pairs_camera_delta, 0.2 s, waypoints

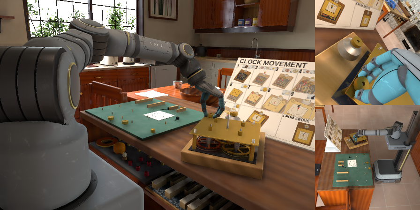R 179 30 766, -1 96 26, 92 11 -38, 16, tips 10 22 104, 21 51 105, 5 50 106. Base. Camera 323, 1 -97 -26

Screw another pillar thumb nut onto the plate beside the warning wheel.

position x=-2 y=-2 z=+3 rotation rx=-0.7 ry=+13.1 rz=+3.4 grip=-15 thumb thumb_x=+7 thumb_y=+17 thumb_z=-4 index index_x=-2 index_y=-8 index_z=-3 middle middle_x=+0 middle_y=-8 middle_z=-4 | base forward=+0 left=+0 turn_left=+0.0
